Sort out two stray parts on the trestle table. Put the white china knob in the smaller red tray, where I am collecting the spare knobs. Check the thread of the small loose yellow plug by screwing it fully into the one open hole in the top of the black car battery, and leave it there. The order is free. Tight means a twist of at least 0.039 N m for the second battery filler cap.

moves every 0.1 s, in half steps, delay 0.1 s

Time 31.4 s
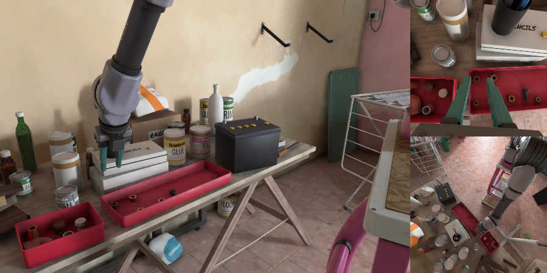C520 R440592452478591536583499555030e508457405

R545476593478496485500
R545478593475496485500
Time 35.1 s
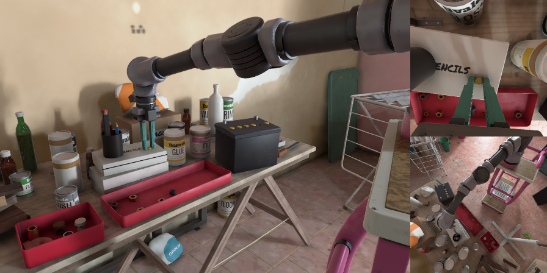C520 R454600501500600500580500560017e527513441

R501496499
R501488499500496500496
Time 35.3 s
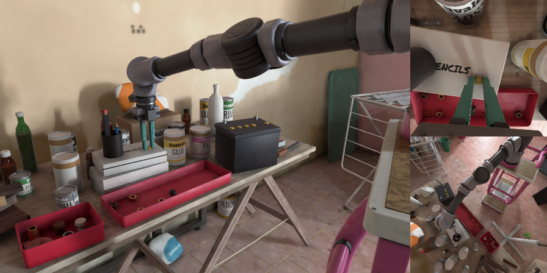C520 R454600501500600500580500560016e527513441

R503474497500488500500
R506452500501478501500
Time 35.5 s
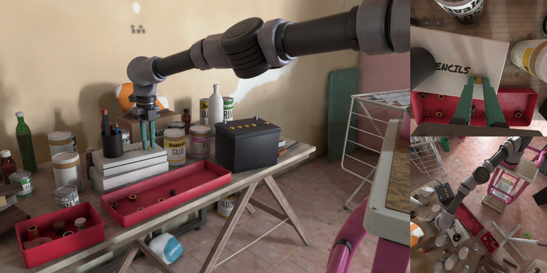C520 R454599501500600500579500562016e528511443

R506436500500470500500
R510420502500462500500
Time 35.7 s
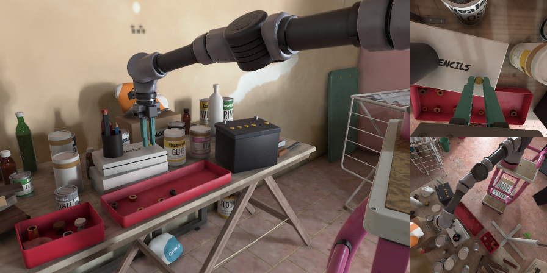C520 R455594501500600501573500568016e532504447

R516410502500452500500
R537412512499444501500
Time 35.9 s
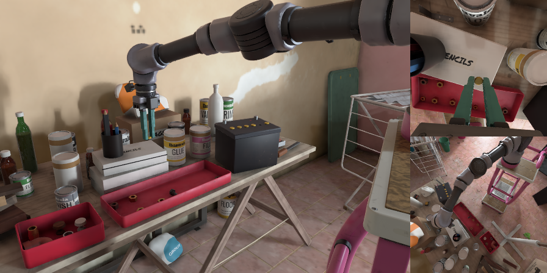C520 R456586502500600501562499578016e536497451

R558436514497438500500
R580462523499438499500
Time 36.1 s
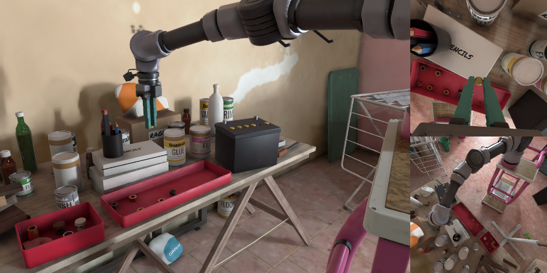C520 R460578503500600500545500590016e543491456

R593480528500438500500
R601492531500438500500
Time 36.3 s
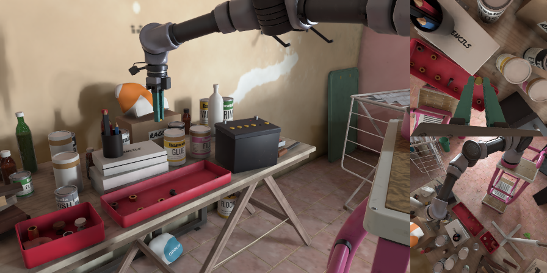C520 R468575506500600500524500597016e553487461

R605498532500438500500
R604498531500438500500e604502536
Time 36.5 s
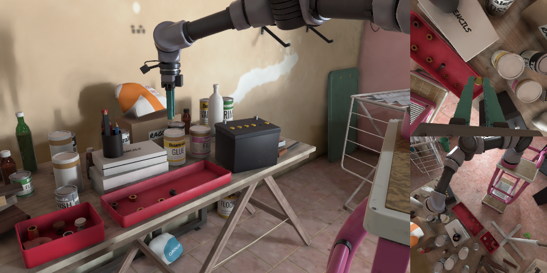C520 R481575510499600500496500600016e564485466

R605496532499438499500e603508532
R605496532499440499500e598510525
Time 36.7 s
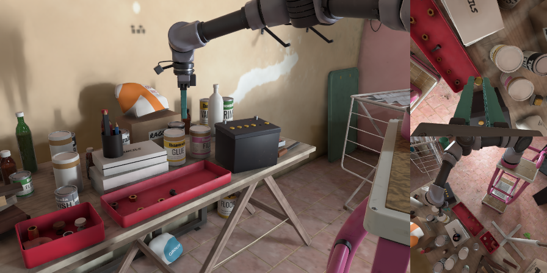C520 R492575513499600500474500597016e575486469

R605496532500440500500e596510519
R605498532500438500500e596512513
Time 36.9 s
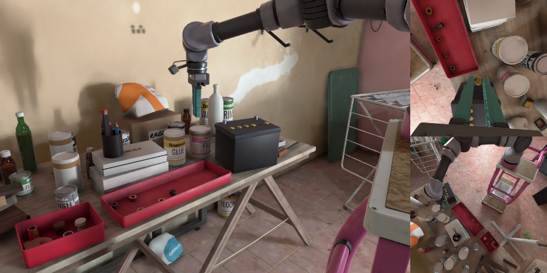C520 R500575516500600500459500591016e585487471

R605498532500438500500e592516509
R604496531500438500500e589520506
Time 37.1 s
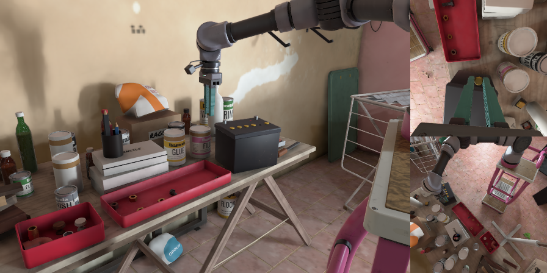C520 R514575521499600500435499576016e595488473

R604496531499438499500e585522502
R604498531499438499500e581522498
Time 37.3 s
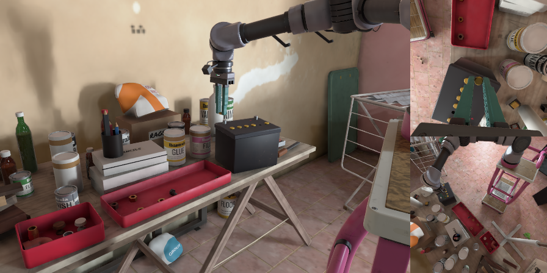C520 R522575523499600500424499565016e604490473

R605498532500438500500e581524495
R601500531501440499500e575526492
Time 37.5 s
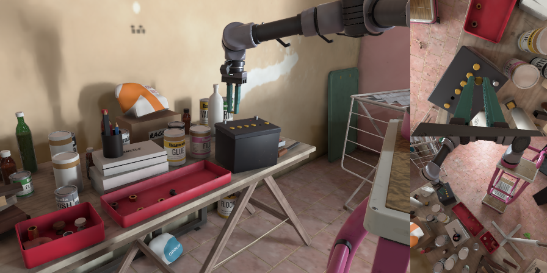C520 R535575528499600499409500542016e613493472

R593506528501442499500e564530492
R574514523501446499500e550534491
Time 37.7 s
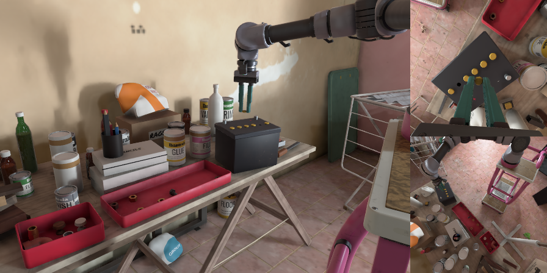C520 R542575530500600500404500527016e620496471

R558526517500456500500
R539532509500466500500
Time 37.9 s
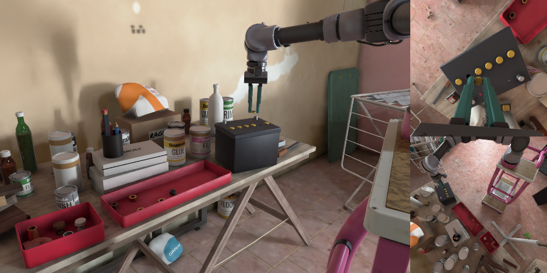C520 R550577532500600500400500508016e624499471

R524530505500476500500
R513520502501486499500
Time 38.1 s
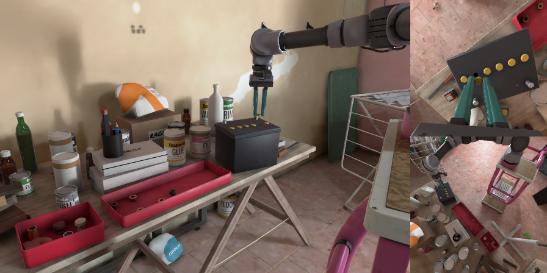C520 R554581534500600499400500498016e625502470

R503508500501494499500
hold
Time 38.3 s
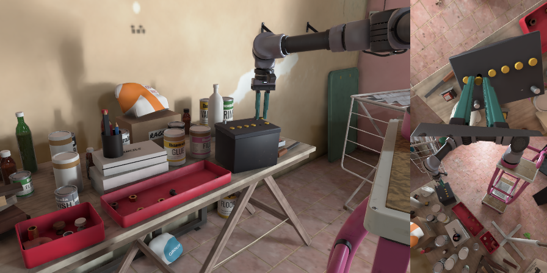C520 R555583534500600500400500493016e625503470

hold
hold
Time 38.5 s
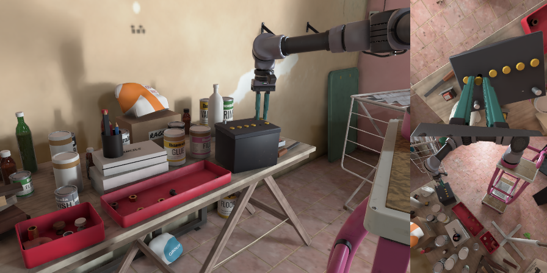C520 R554583534500600500400500493016e625503470

hold
hold
R499496496
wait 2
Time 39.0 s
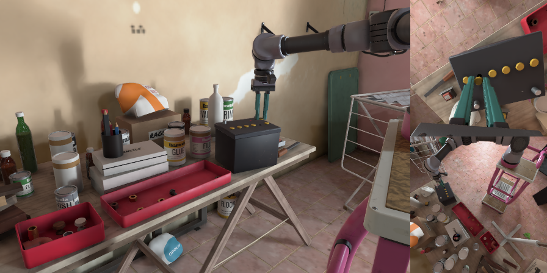C520 R554583534500600500400500493016e625503470

R500498497
hold
R500498497500498500500
R500498497500486500500
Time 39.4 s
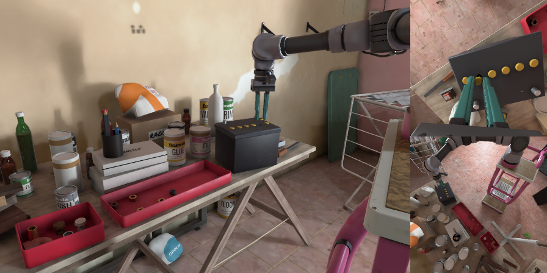C520 R554583534500600500400500493016e625503470

R500502497500474500500
R500504500500466500500
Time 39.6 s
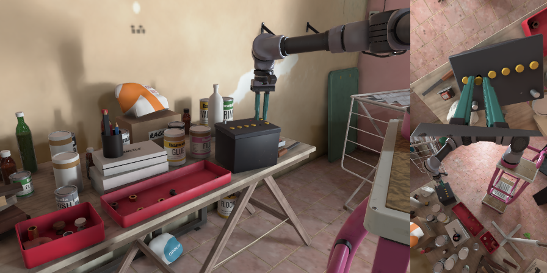C520 R554584534500600500401500484016e625504470

R500504500500466500500e500522497
R499504499501466501500
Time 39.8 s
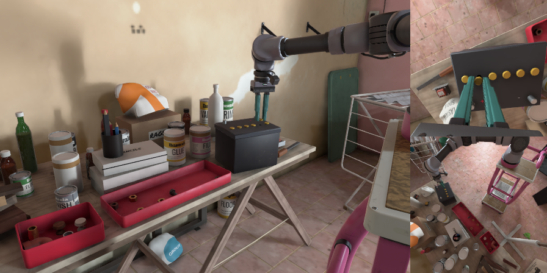C520 R554584534500600500404500472016e625506470

R500504497500466500500
R501502499500466500500
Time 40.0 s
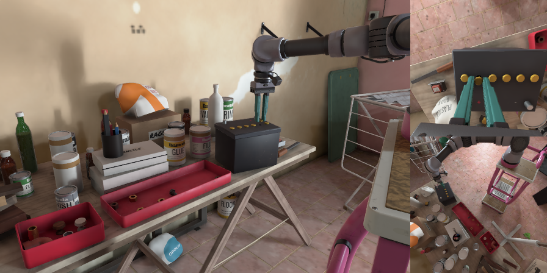C520 R554585534500600500409500458016e625508470

R500504497500466500500
R501504499500466500500
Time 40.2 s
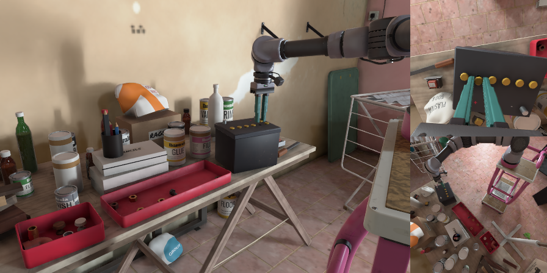C520 R554586534500600500415500447016e625509469

R500502497500468500500e500518497
R500502497500480500500
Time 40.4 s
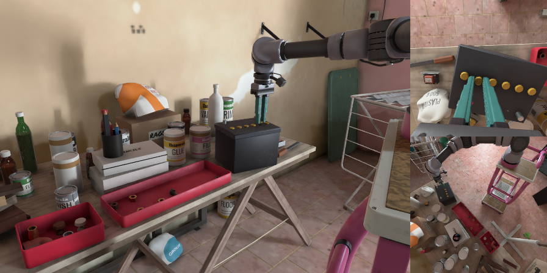C520 R554587534500600500420500440016e625510469

R500504497
R500504497
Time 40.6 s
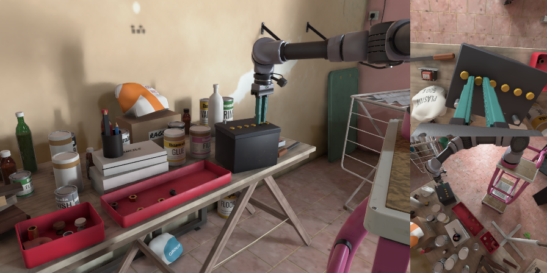C520 R554587534500600500422500437017e625511469

R501504499
R500496497
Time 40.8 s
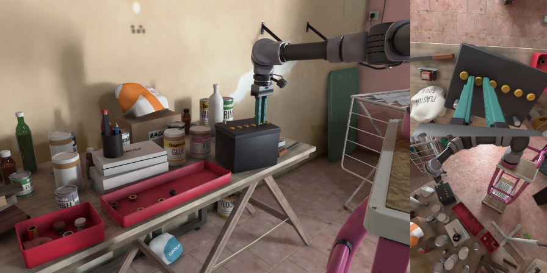C520 R554588534500600500422499437016e625512469

hold
hold
hold
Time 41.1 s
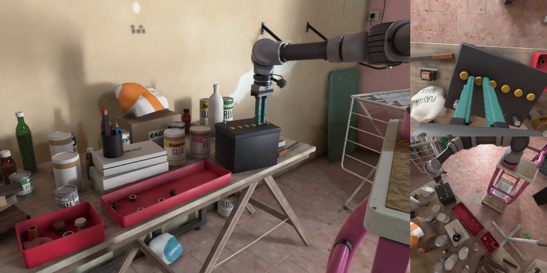C520 R554588534500600500422500437016e625512469

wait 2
R501496499
R501498499500510500500
R500500497501526501500
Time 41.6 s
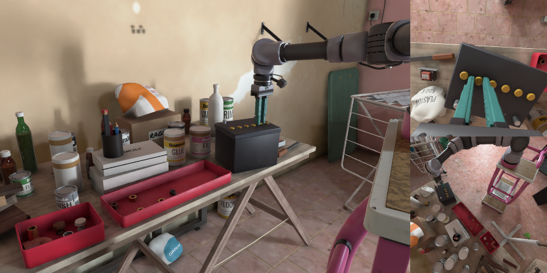C520 R554588534500600499419499441016e625511469

R500504497503546500500
R500506497501566499500
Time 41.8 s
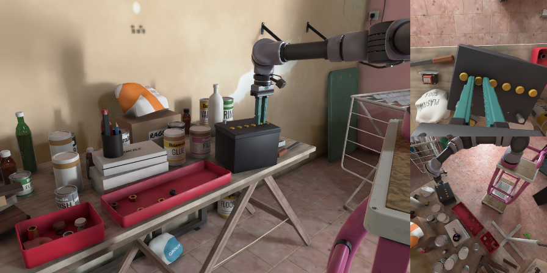C520 R554588534499600500413500452016e625510469

R500506497500582500500
R500504497500592500500
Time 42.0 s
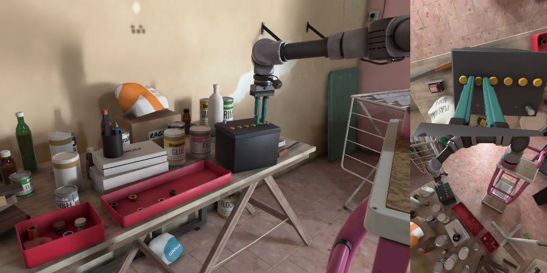C520 R554588534500600500403500478016e625507470

R500504497500596500500
R500504497500598500500
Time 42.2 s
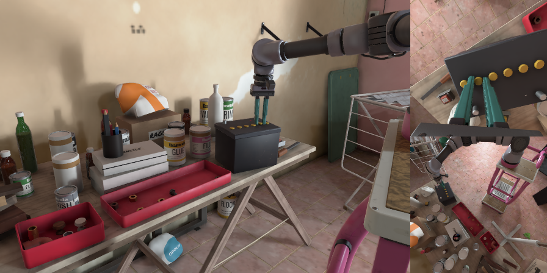C520 R554588534500600500401500511016e624503470

R500504497500600500500
R500504497500600500500
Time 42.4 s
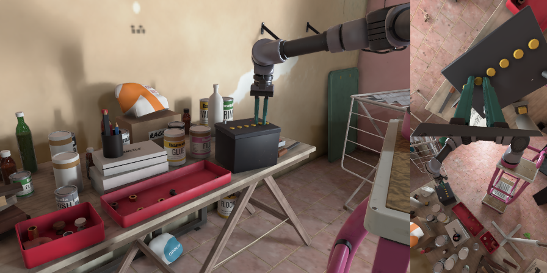C520 R554588534500600500410500544016e623499471

R500502497500600500500
R500504497501598499500
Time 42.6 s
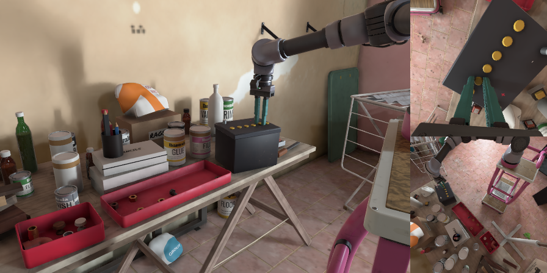C520 R554588534500600500438500578016e622495471

R500504497501598499500
R500504497500600500500
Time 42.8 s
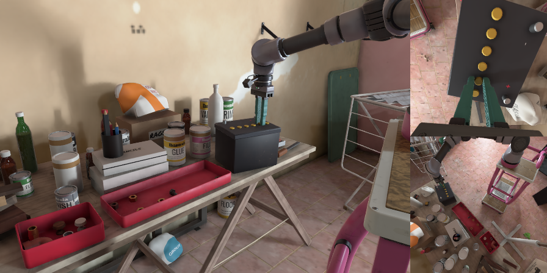C520 R554588534500600500459500591016e620491471

R500504497500596500500
R500504497500586500500
